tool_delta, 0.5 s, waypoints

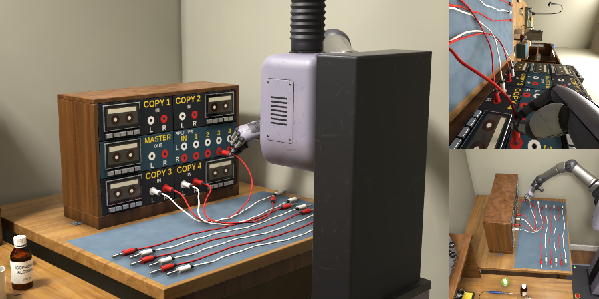R 22 382 1925, -58 71 39, -71 -21 -68, 0, tips 13 32 105, 14 46 106, 5 38 54, -8 35 49. Base. Camera 1334, 0 19 98, 100 0 0

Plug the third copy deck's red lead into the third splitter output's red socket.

R494499506500500500501t501517494i503483494m500500500r500501499 B500500500
